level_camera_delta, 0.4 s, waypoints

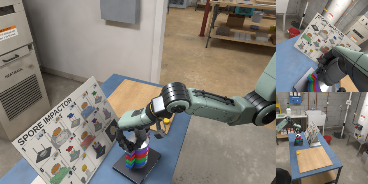R -10 558 480, -1 100 0, -93 -1 37, 17, tips 17 39 148, 31 74 150, 8 76 149, -14 50 68. Base. Camera 1520, 2 57 82, 100 -3 0

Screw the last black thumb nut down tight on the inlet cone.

R502500500501533499485t508531488i497482493m499485493r500500500 B500500500
